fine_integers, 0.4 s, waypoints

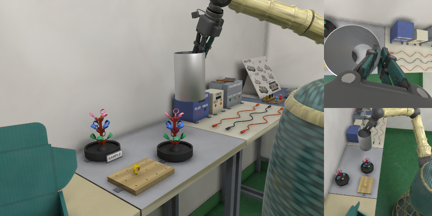R 641 -418 1195, 47 -17 -87, -24 -97 6, 10. Camera 41 515 1261, 63 -73 -26, -76 -65 -2
64077,-41751,119543,29109,-3342,7569,1012

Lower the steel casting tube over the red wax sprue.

62507,-31667,121287,29247,-2695,7637,0
